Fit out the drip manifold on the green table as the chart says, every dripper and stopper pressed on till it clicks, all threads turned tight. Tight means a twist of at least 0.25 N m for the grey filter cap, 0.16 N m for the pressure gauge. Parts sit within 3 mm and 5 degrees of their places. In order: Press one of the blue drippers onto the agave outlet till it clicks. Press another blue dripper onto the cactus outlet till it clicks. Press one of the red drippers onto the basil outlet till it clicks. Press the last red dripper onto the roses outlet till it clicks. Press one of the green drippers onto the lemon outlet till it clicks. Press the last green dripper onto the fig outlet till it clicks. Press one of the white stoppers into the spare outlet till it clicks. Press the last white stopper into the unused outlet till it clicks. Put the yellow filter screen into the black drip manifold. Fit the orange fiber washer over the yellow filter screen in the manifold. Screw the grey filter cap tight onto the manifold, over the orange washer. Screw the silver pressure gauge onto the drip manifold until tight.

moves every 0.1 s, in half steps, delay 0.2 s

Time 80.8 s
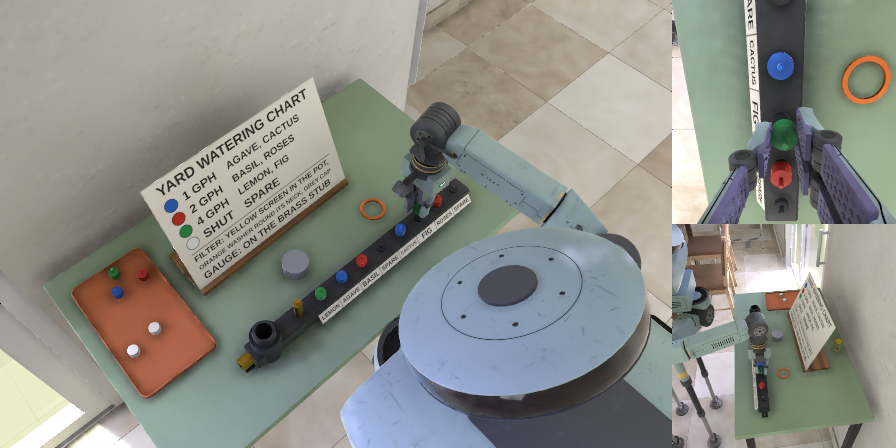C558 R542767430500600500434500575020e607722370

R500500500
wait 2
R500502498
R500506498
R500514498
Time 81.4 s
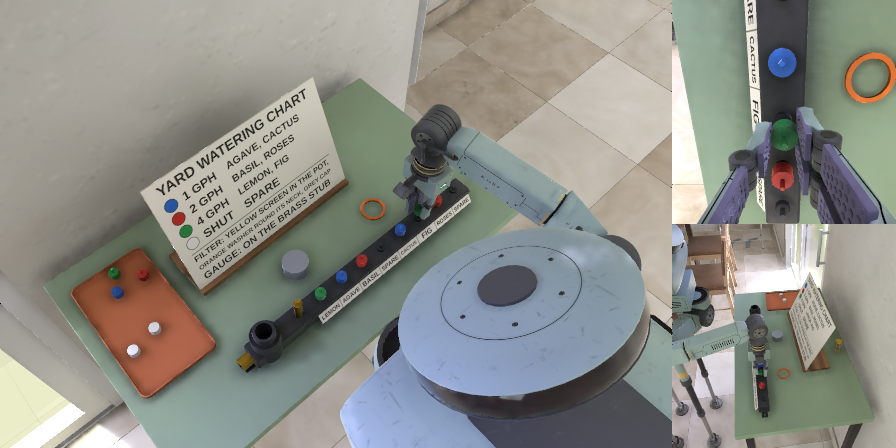C558 R542768430500600500434500575020e608723370

R498518500
R498518500
R500518500
R500520500
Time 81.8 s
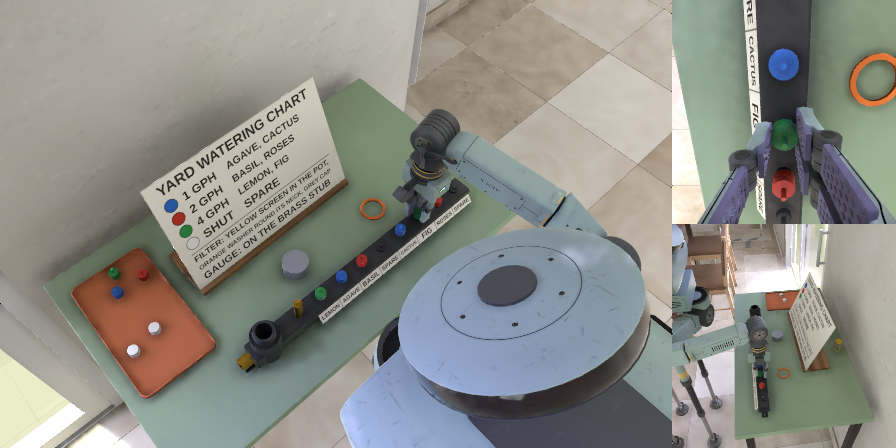C558 R542771429500600500434501575020e608724370

R500524500
R500526500
R498522502
R498510502
R498496502
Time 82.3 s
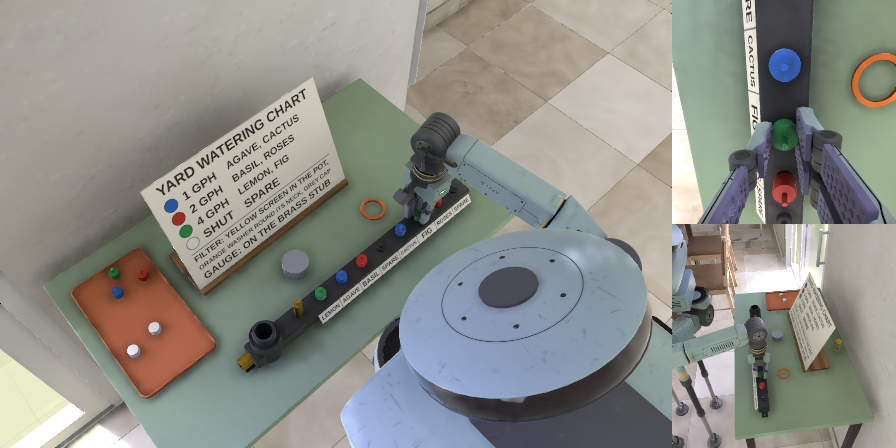C558 R542772429500600501434500575020e608725369

R498494500
hold
hold
R498492502500500502512
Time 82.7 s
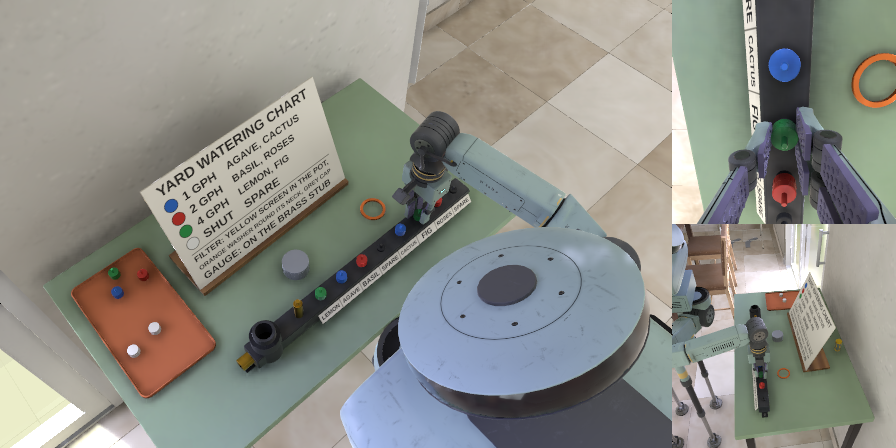C558 R542772429500600500434500575020e608725369

hold
hold
R500498500
hold
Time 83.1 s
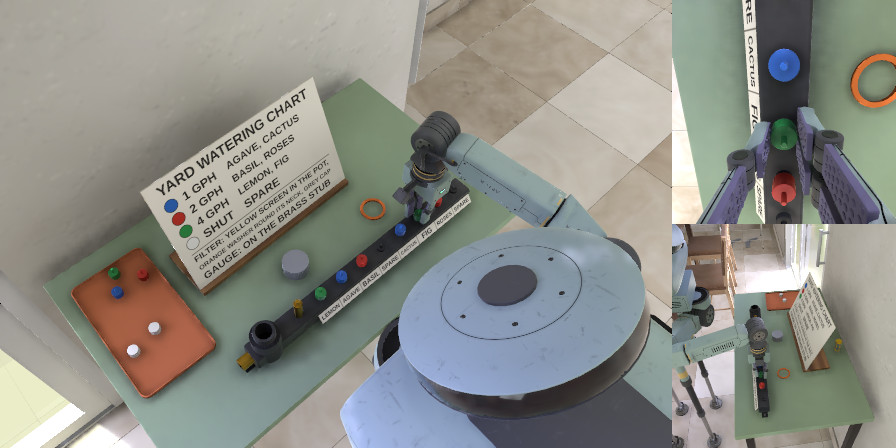C558 R542772429500600500434500575024e608725369

hold
R500490500
R500470500
R487450494
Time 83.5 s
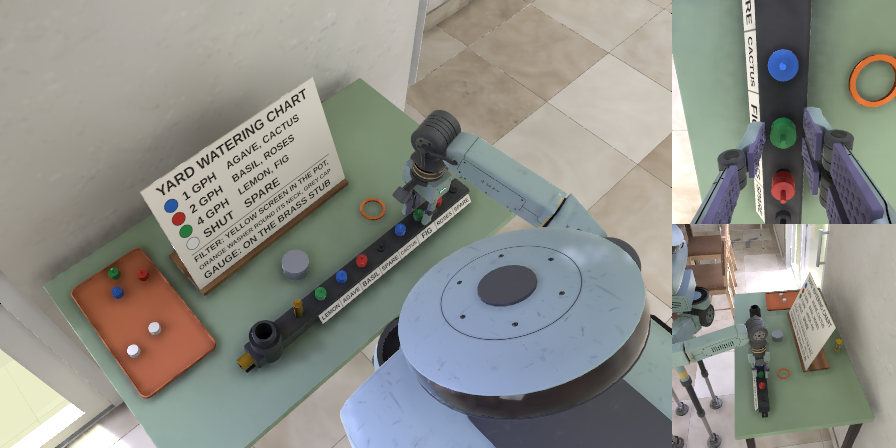C558 R542771429500600500434500575032e608725369

R468438487
R443450475
R419476465
R403498458e464466537
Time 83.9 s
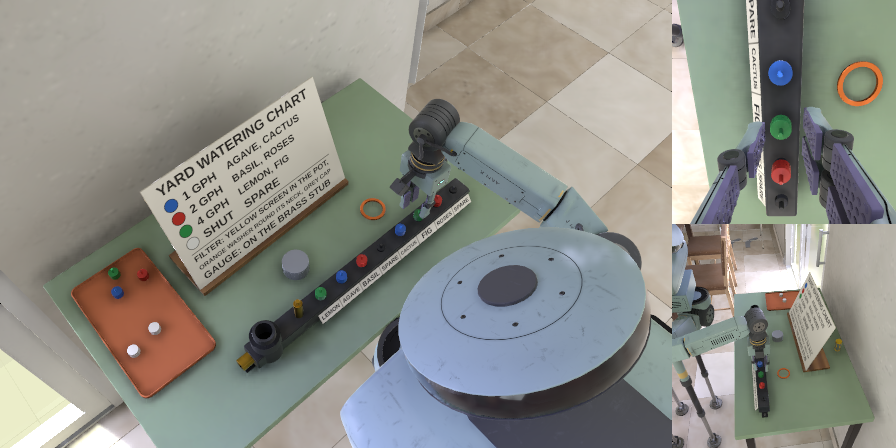C558 R539762428500600500434500575032e606720370

R401508458
R403512458
R403512458e451502567
R401512458e442506572
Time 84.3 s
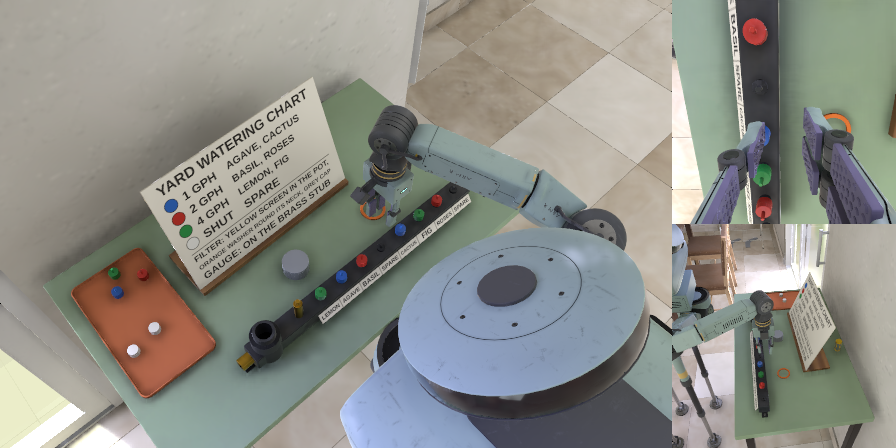C558 R519759419500600500434500575032e598712378

R399512458e429506574
R402510456e426508571
R400510456e416502568
R403510458e406512566
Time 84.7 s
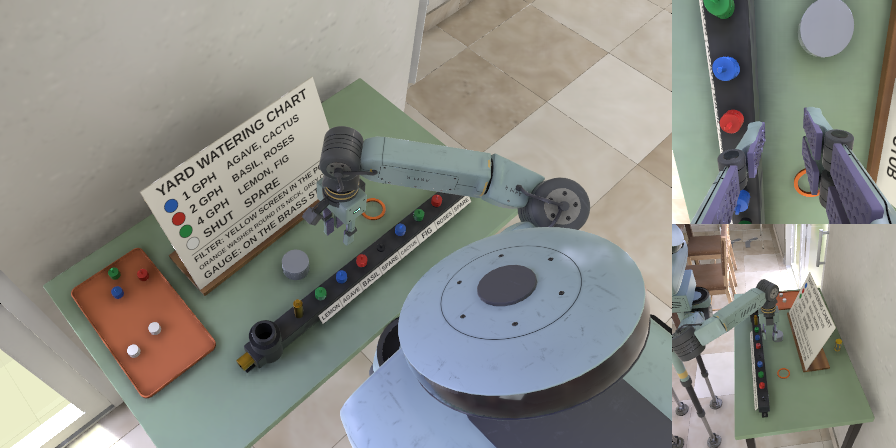C558 R497762410500600500434500575032e585711393

R401510458e402506557
R401512458e398496544
R403510458e394510544
R403510458e389512537
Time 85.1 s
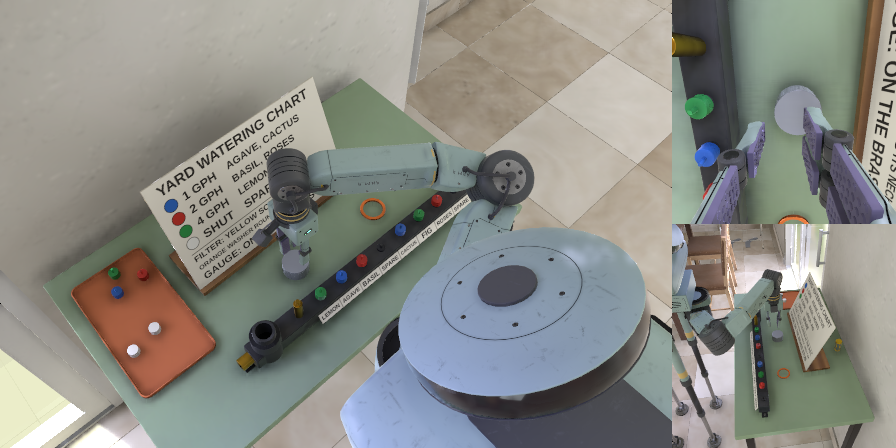C558 R475764400500600500434500575032e564712407

R403510460e391498521
R401510458e389494511
R401510458e385518512
R401510458e388524506
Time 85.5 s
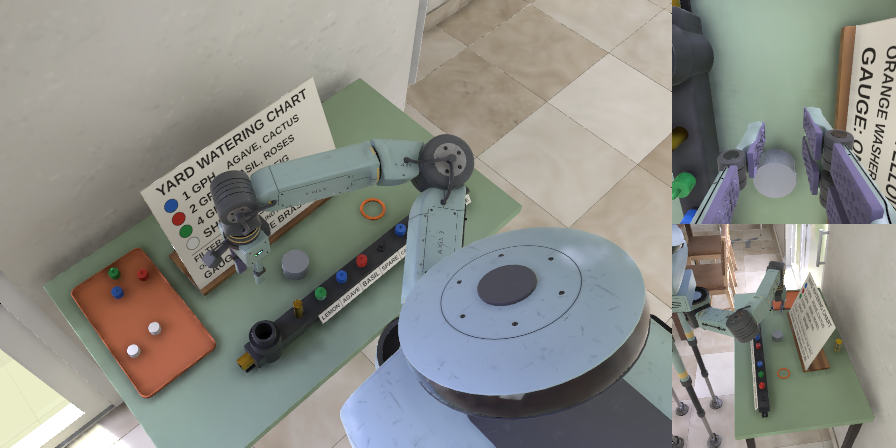C558 R454766390501600500434501575032e540713415

R401510460e392510493
R401510458
R401512458
R407518461
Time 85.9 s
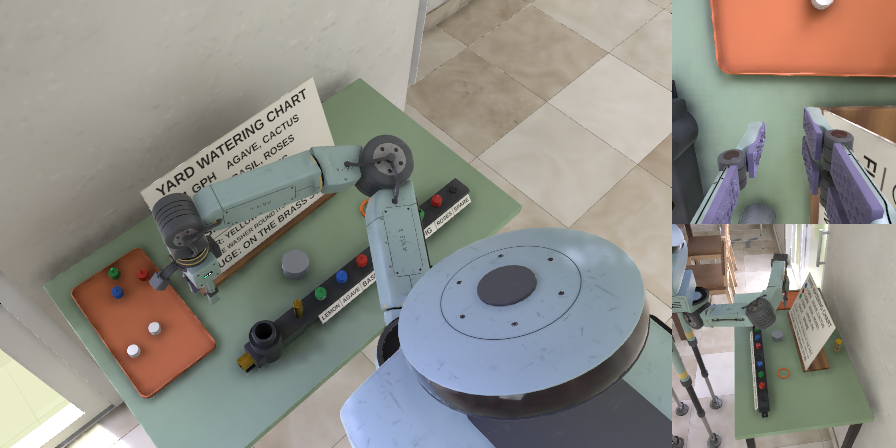C558 R432768381500600500434501575032e515716415

R418522467
R439524476
R462528486
R482522497
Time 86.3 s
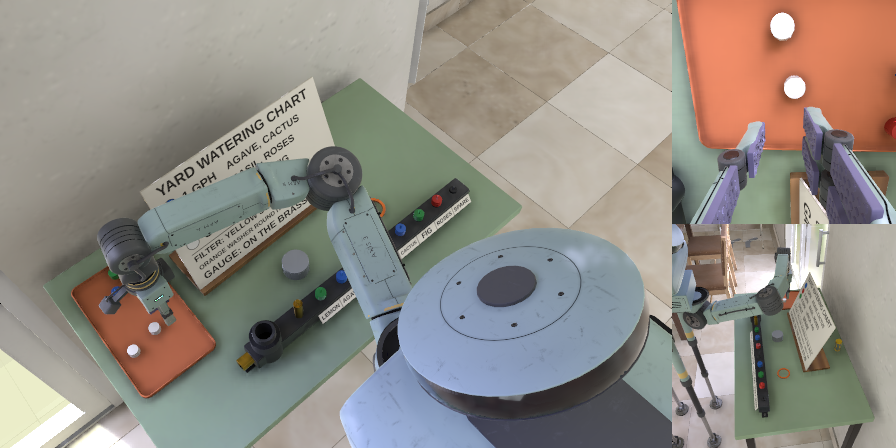C558 R412772372501600500434501575032e493717409

hold
R500502500
R500500500
hold
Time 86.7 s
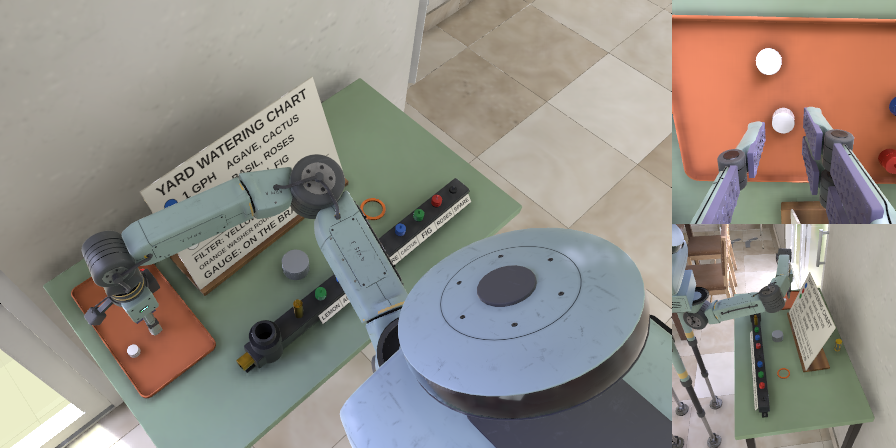C558 R406776370500600500434500575032e488719407

R500504500
R500514500
R500524500
R500528500
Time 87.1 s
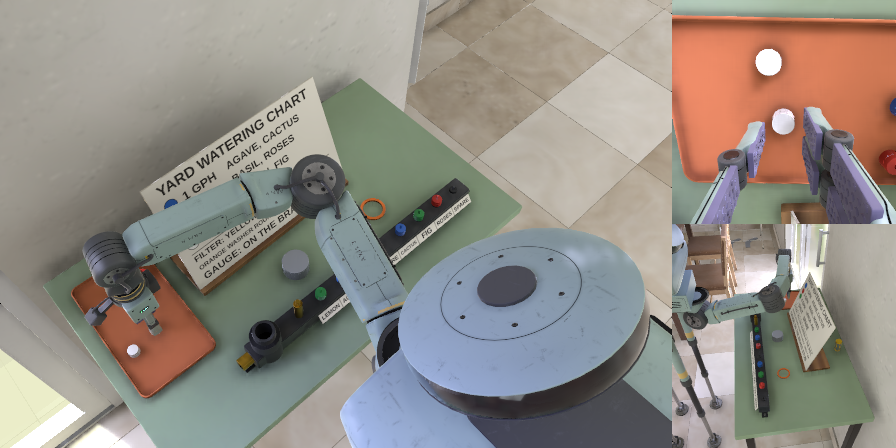C558 R406777370500600500434500575032e488719407

R500528500
R500522500
R500512500
hold
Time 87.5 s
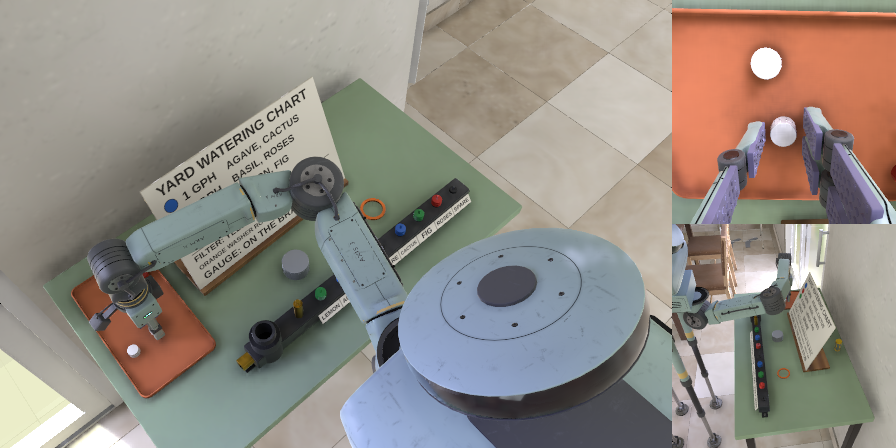C558 R406783370500600500434500575032e488722408

hold
hold
R500500502500500500468
hold
R500500500
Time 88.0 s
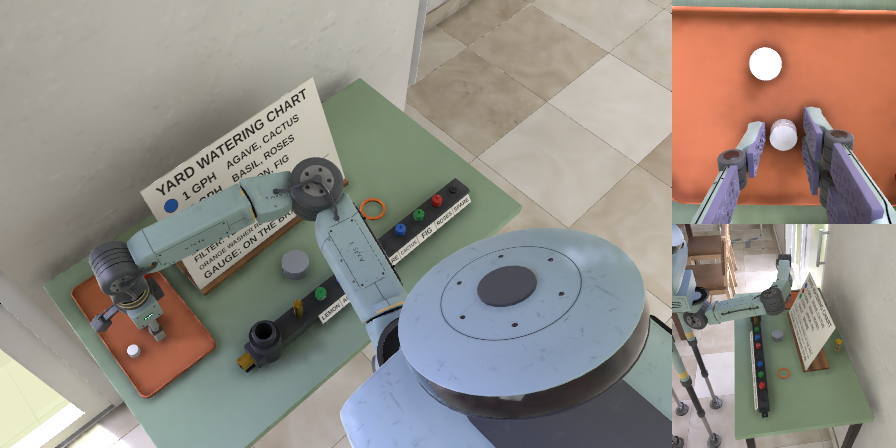C558 R406784370500600500434500575032e488722408

hold
hold
hold
hold
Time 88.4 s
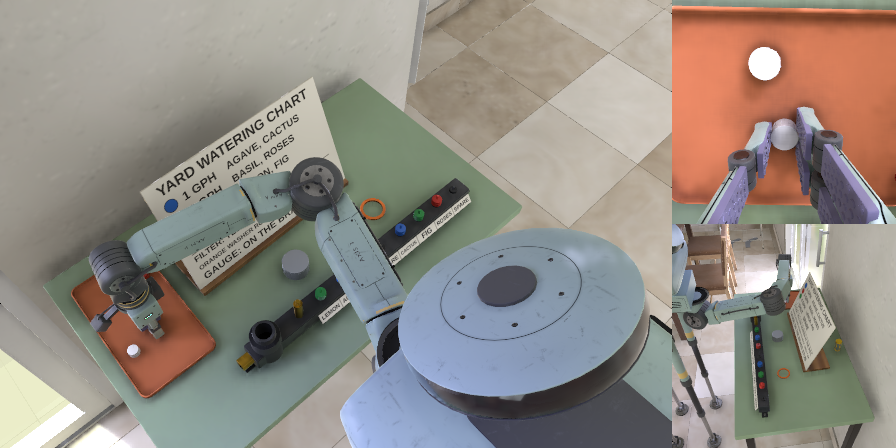C558 R406784370500600500434500575021e488723408

hold
R502490500
R502472500
R519462507
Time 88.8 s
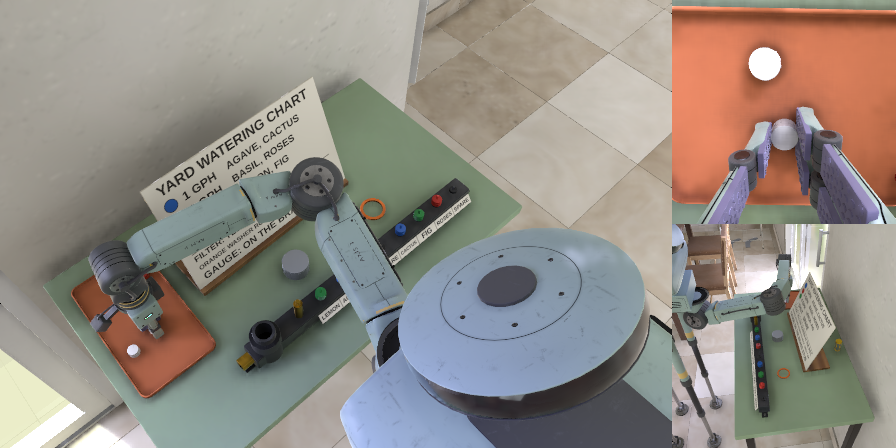C558 R406784370500600500434500575020e488722408

R550464518
R577470526
R590480533
R596486534
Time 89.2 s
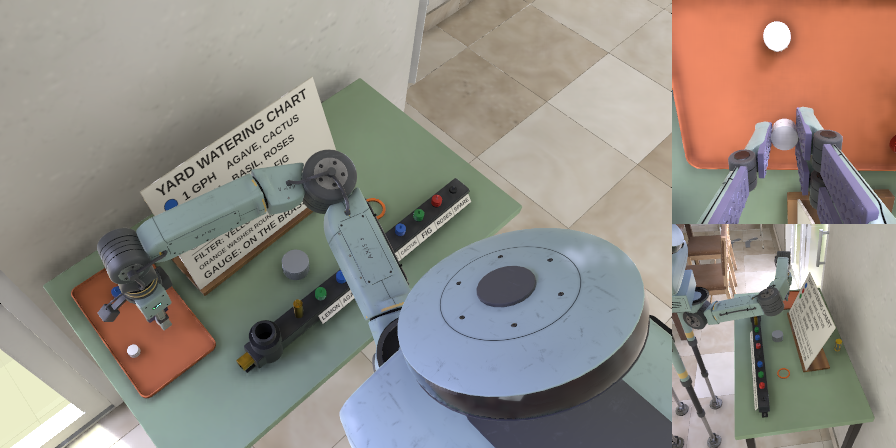C558 R414776372499600500434499575020e494719410

R598486534
R600484534
R600486536
R596486535
